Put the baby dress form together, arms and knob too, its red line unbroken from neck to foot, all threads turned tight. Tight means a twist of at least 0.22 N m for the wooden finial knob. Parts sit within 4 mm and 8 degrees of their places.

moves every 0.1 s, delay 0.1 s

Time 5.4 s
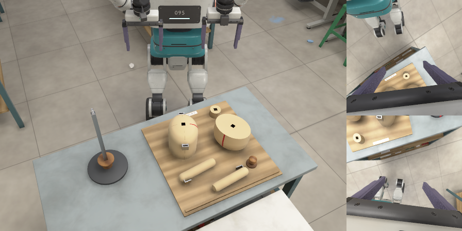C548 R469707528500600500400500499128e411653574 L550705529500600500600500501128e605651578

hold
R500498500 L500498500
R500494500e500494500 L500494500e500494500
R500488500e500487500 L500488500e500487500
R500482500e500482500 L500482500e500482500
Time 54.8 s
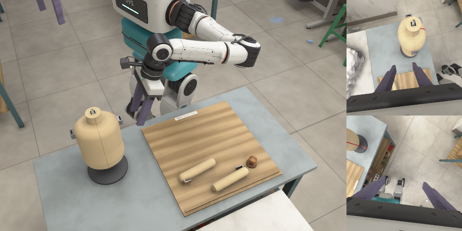C548 R382666524500600500429500570128e374611598 L477698419472595488464501593056e561658456

L556530501502503494500
L556530500502504494500
L555531501501504494500
L555531501501504494500e521523526
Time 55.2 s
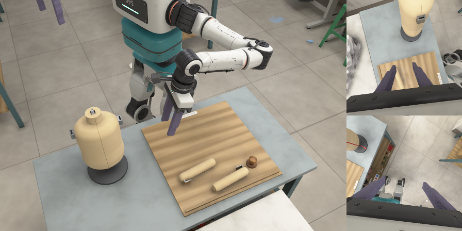C548 R382666524500600500429500570128e374611598 L501712420479597491470502595056e574668467

L555531501502504494500e519521526
L555531500501503494500e517518527
L556531501501503494500
L555529501501504494500
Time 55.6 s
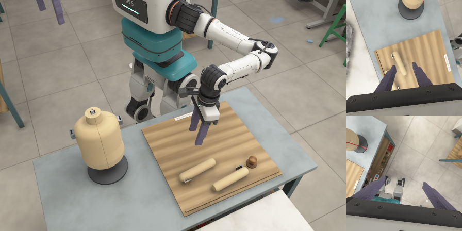C548 R382666524500600500429500570128e374611598 L526726420486599494475502597056e582676480

L556529501502504494500
L557527501502504494500e509507521
L558526501502504494500e508507520
L558525501501504495500e507503518
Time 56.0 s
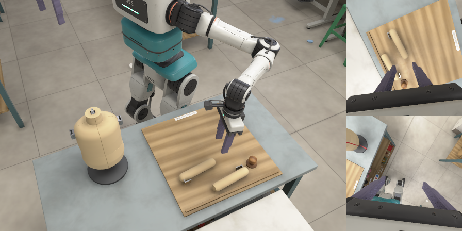C548 R382666524500600500429500570128e374611598 L554739421495600499482500598056e587680490

L557523501501503495500e506502517
L553521501501503496500e504502513
L547518501501502497500e503500509
L532515501e502500506
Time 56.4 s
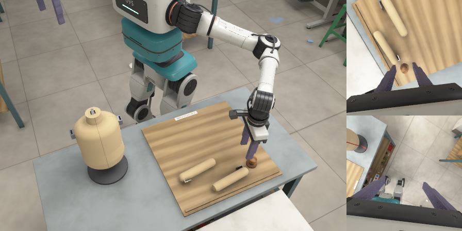C548 R382666524500600500429500570128e374611598 L576748422499600501486499599056e589680495

L517512500e500503502
L506506499e500501501
hold
L500500500
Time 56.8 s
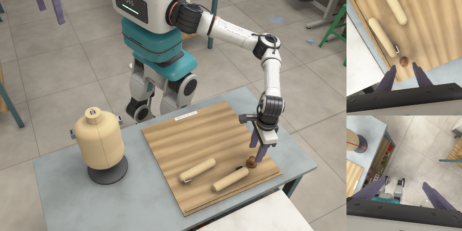C548 R382666524500600500429500570128e374611598 L579751422500600500486500599056e589680496

hold
hold
L499504500
L499509500
L500516500
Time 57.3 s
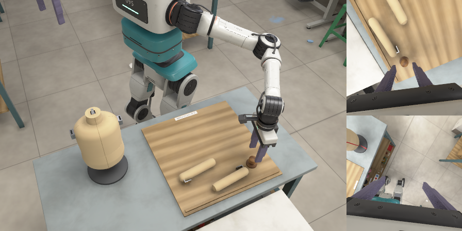C548 R382666524500600500429500570128e374611598 L579753422500600500486500599056e589681496

L500521500e499504501
L500522501e498507500
L500520500
L500515500
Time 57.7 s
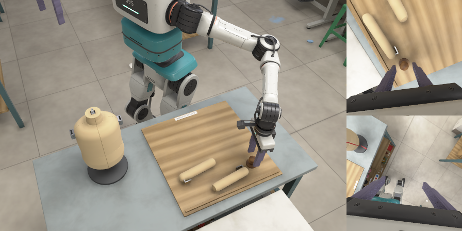C548 R382666524500600500429500570128e374611598 L579761422500600500486500599056e588683495

L500510500
L500505500
hold
hold
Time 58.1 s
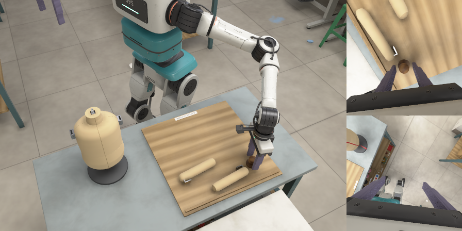C548 R382666524500600500429500570128e374611598 L579765422500600500486500599056e588683495

L500500500499500499460
L500500500500500499460
L500500500500500500460
L500500500500500500460
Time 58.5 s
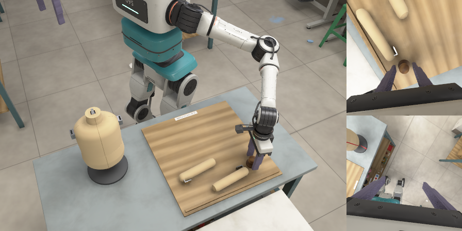C548 R382666524500600500429500570128e374611598 L579765422501600500486500599043e588683495

L500500500500500500467
hold
L500499500
L500496500
L500491500
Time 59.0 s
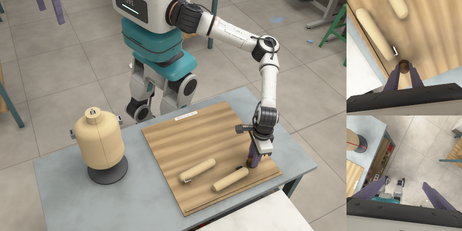C548 R382666524500600500429500570128e374611598 L579764422501600500486500599029e588682495

L500483500e501500503
L500478501
L500479500
L500484500
